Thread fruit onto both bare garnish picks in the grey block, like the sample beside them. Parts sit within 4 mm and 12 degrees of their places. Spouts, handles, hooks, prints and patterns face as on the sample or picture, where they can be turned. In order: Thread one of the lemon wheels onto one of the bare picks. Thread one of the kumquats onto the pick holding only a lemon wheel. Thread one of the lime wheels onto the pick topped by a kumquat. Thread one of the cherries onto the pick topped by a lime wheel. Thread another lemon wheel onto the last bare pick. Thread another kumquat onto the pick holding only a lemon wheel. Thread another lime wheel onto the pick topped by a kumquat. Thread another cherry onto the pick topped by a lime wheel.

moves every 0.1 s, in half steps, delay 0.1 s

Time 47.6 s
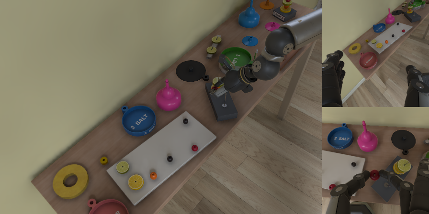C551 R534698428449577540558497581017t500480645i523594636m500515647r477594636e636618428 L472674280482552584595532500126t500576645i523426647m500426647r477426647e538656172

R550498572500518500500
R538498555502514500500
R525498535502508500500
R512498514500504500500
hold
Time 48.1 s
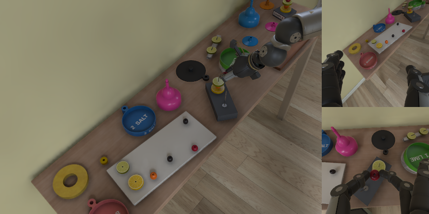C551 R544698443455577546568496573017t500480645i523594636m500515647r477594636e648618426 L472674280482552584595532500126t500576645i523426647m500426647r477426647e538656172

hold
hold
R492504515
R484508530
R483508535
R485508534
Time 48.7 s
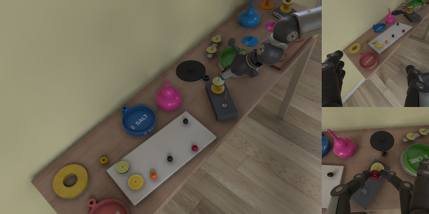C551 R543699447455577546568497573017t500480645i523594636m500515647r477594636e646619426 L472674280482552584595532500126t500576645i523426647m500426647r477426647e538656172

R491510519e486498504
R499512504e490496501
R502514498e494502501
R504520497
R502530500
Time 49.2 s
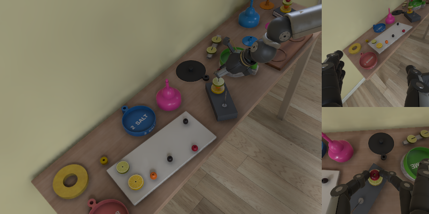C551 R540703451455577546568497573017t500480645i523594636m500515647r477594636e644619427 L472674280482552584595532500126t500576645i523426647m500426647r477426647e538657172

R502538500
R502536500
R502530498t500502499i500503498m500498499
R502518498t500501500i500501499m500499500
Rt500499500i500501500m500501500
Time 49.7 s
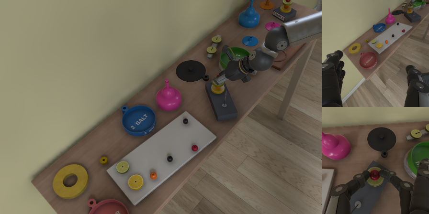C551 R540712451455577546568496573017t500480645i523594636m500515647r477594636e642622427 L472674280482552584595532500126t500576645i523426647m500426647r477426647e538657172

R502500500
Rt500498500i500499501m500501500
Ri500499501m500501500
Rt500497500m500503500
Rt500494500i500504497m500508500r500504497
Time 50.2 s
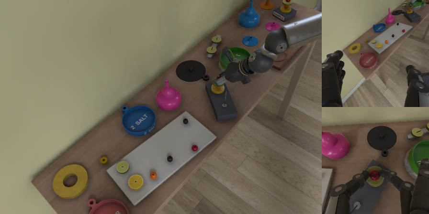C551 R540713451455577546568496573021t500478645i523594637m500517647r477594636e642623427 L472674280482552584595532500126t500576645i523426647m500426647r477426647e538657172

Rt500495500i500506495r500506495
Rt500498500r500507495
Ri500504496r500505496
R502494500i500504496r500503497
R502488498
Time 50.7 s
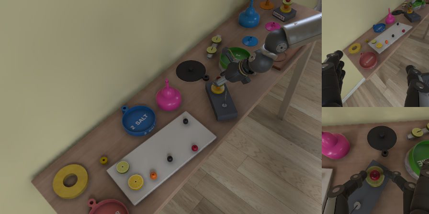C551 R540713451455577546568497573033t500474645i523598634m500524647r477601631e642623427 L472674280482552584595532500126t500576645i523426647m500426647r477426647e538657172

R502478498i500507494r500501499
R499466496r500504496
R490450483500496500500i500504496r500504496
R476444469500492500500t500499500i500502498m500501500r500504496
R459464449500488500500t500495500m500505500
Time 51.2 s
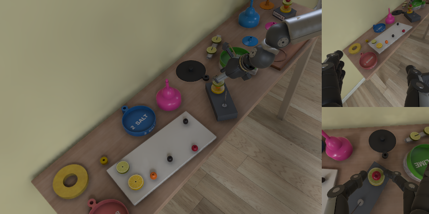C551 R539706450454577545567497574033t500474645i523602630m500525647r477600632e643621427 L472674280482552584595532500126t500576645i523426647m500426647r477426647e538657172

R444490431500484500500t500492500m500508500r500504496
R439506426500482498500t500489500m500510500e434498507
R437510424500480500500t500488500m500511500e434500503
R439512424500480500500e434504501
R441514423500482500500
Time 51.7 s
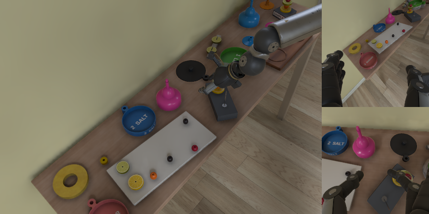C551 R524703432448577538556496583053t500464645i523603629m500535647r477600632e629619428 L471674280482552584595532500126t500576645i523426647m500426647r477426647e538657172

R439512424500482500500
R439512426500482500500
R439514424498480500500
R439512426498480500500
R439512424500482500500
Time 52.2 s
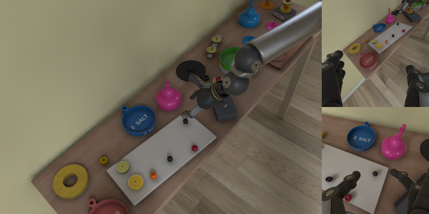C551 R507707411443577528540497592062t500459645i523603629m500539647r477600632e610622427 L472674280482552584595532500126t500576645i523426647m500426647r477426647e538657172

R439512424500482500500e426510478
R439512424500480500500e428506474
R442512427500482500500
R442512427498482502500
R440512428498482502500
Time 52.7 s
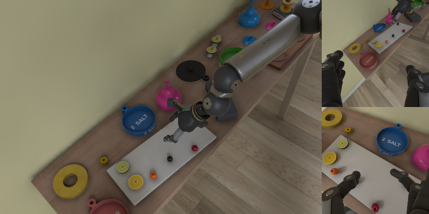C551 R489711390440578517523496597062t500459645i523603629m500539647r477600632e590625420 L471674280482552584595532500126t500576645i523426647m500426647r477426647e538656172

R439512426500480500500
R439512424500480500500
R441512425500482500500
R439512426500482500500
R444516433500484500500
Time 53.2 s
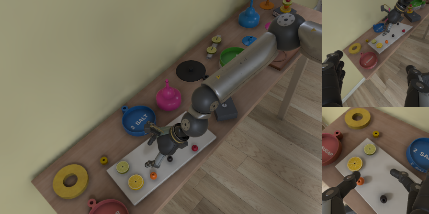C551 R471715369437578506505497600062t500459645i523603629m500539647r477600632e573629409 L471674280482552584595532500126t500576645i523426647m500426647r477426647e538657172

R451524438498484502500
R470528460498490502500e464510461
R487526482500494500500e472496470
R497512496e488496487
R502504500e495500495
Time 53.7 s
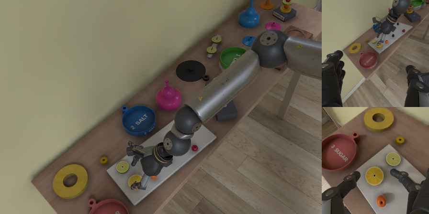C551 R460722355437578498494497600062t500459645i523603629m500539647r477600632e562631397 L471674280482552584595532500126t500576645i523426647m500426647r477426647e538657172

R504500501
hold
hold
hold
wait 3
R504516499
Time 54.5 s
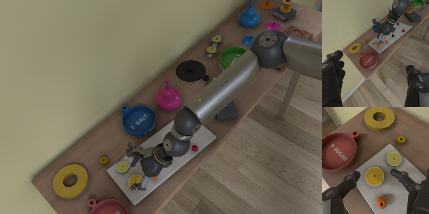C551 R460722355437578498493497600062t500459645i523603629m500539647r477600632e561631397 L471674280482552584595532500126t500576645i523426647m500426647r477426647e538657172

R504536497
R504542497
R502538500500502502500t500502500m500498500r500503497
R502526500t500505500m500495500
R504510499
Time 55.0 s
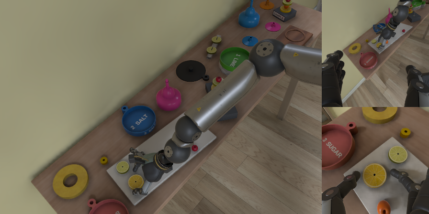C551 R460732355437578498494497600061t500459645i523603629m500539647r477599632e561636395 L471674280482552584595532500126t500576645i523426647m500426647r477426647e538657172

Rt500505500m500495500
Rt500505500m500494500
Rt500505500m500494500
Rt500505500m500494500
Rt500502500i500499501m500496499r500503497
Rt500503499i500496504m500495498r500501499
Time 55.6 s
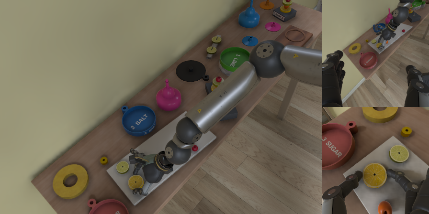C551 R460732355437577498494498600050t500464645i523603629m500531647r477599632e561637394 L472674280482552584595532500126t500576645i523426647m500426647r477426647e538657172

R502498502t500504499i500494505m500495498r500500499
R505484503m500495499r500499500
R509468507500502500500
R528460526500508500500i500497502
R549460550500514500500i500496503
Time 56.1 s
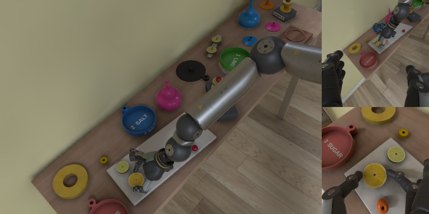C551 R461728356437577499496498600049t500464645i523597634m500531647r477593637e561635396 L471674280483552584595532500126t500576645i523426647m500426647r477426647e538657172

R563466564500516500500
R571468575500520500500
R573470575500520500500
R573470575500520500500
R571472573500520500500
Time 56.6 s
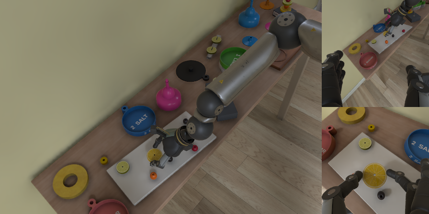C551 R479719375438577510513497599049t500464645i523593637m500531647r477593637e575628411 L472674280483552584595532500126t500576645i523426647m500426647r477426647e538657172

R571470575500520500500
R573472575500520500500
R573470573500522500500
R571472573500522500500
R571472575500520500500
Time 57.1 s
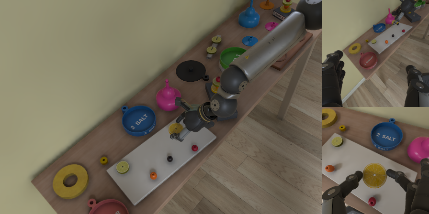C551 R498712396441577522532498595049t500464645i523593637m500531647r477593637e595622422 L472674280482552584595532500126t500576645i523426647m500426647r477426647e538657172

R573470575500520498500
R573470575500520498500
R571472575500522500500
R573472575500522500500
R571470573502520500500e571482504
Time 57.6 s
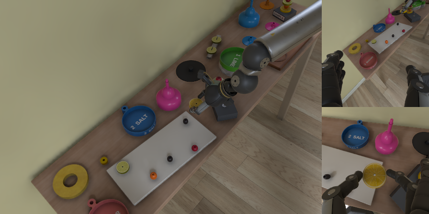C551 R517704417446578533550498586049t500464645i523593637m500531647r477593637e616618428 L472674280483552584595532500126t500576645i523426647m500426647r477426647e538657172

R566474570502520500500e565486501
R550480552500514500500e549490501
R533488534500508500500
R516492516500504500500
hold
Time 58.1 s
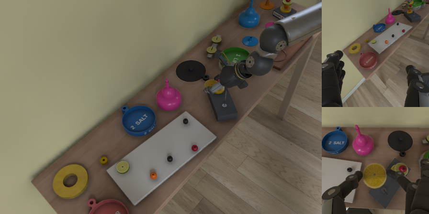C551 R531699432451577540561498579049t500464645i523593637m500531647r477593637e632615428 L472674280482552584595532500126t500576645i523426647m500426647r477426647e538657172

hold
hold
hold
hold
R516502498
R529506494
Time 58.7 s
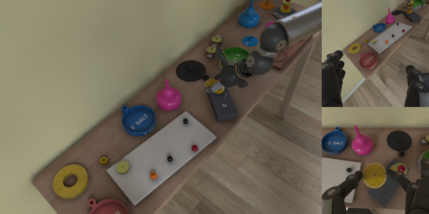C551 R531699432451577540561497579049t500464645i523593637m500531647r477593637e633614428 L472674280482552584595532500126t500576645i523426647m500426647r477426647e538657172

R545508492
R555510490
R551510491
R535508493
R518512498
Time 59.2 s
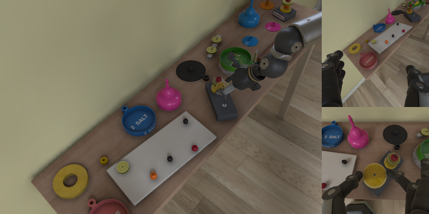C551 R542701430451577540561497579049t500464645i523593637m500531647r477593637e644617427 L472674280482552584595532500126t500576645i523426647m500426647r477426647e538657172

R506516499
R502520500
R502524500
R502538500
R502556498
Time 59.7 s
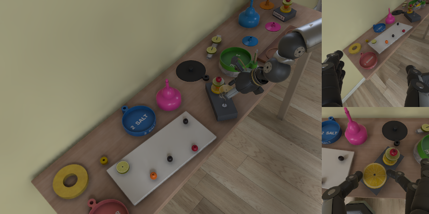C551 R544706430451578540561497579049t500464645i523593637m500531647r477593637e646619426 L471674280482552584595532500126t500576645i523426647m500426647r477426647e538657172

R502564500
R502566500e478518503
R502556500e480516503
R500540500t500503500m500497500r500504497
R504524497t500501500m500499500r500501499
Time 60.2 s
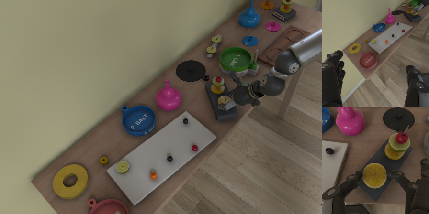C551 R544723430451578540561497579049t500464645i523593637m500531647r477593637e642625427 L472674280482552584595532500126t500576645i523426647m500426647r477426647e538657172

R502508498t500499500m500500499r500500501
R502500498m500501500
Rt500498500r500501499
Rm500501500r500500501
Rt500496500m500503500r500498501
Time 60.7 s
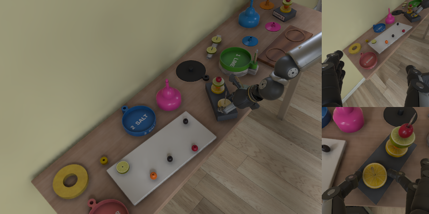C551 R544726429451577540561497579052t500463645i523593637m500533647r477592638e641626427 L472674280482552584595532500126t500576645i523426647m500426647r477426647e538657172

Rt500494500i500503498m500507500r500503498
Rt500495500i500506495r500506495
Rt500498500i500507494r500506496
Ri500506495r500504497
R502494500i500505496r500504497
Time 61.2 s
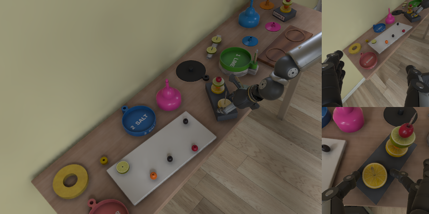C551 R544726429451578540561497579063t500458645i523598633m500539647r477594636e641626427 L472674280482552584595532500126t500576645i523426647m500426647r477426647e538657172

R502488500r500505496
R502478500500502500500r500505496
R502462500r500504496
R502436500r500503497
R499414496500498500500r500503497
